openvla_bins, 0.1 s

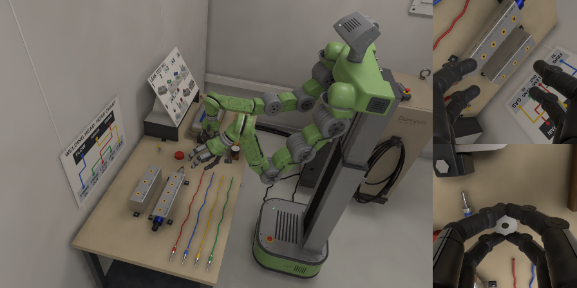R -35 -16 1607, -7 75 66, 96 23 -15, 0, tips 19 -4 145, 18 7 145, -18 7 146, -18 -6 146. L -72 79 1245, -69 60 40, -60 -16 -79, 64, tips 18 40 147, 18 -40 147, -18 -39 146, -18 39 146. Base. Camera 1136, 7 -75 -66

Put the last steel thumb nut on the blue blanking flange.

128 122 129 125 159 154 1 128 128 128 128 128 128 128 128 128 128 128 128 128 128 128 128 128 128 130 128 128 128 128 128 128 128 128 128 128 128 128 128 128 128
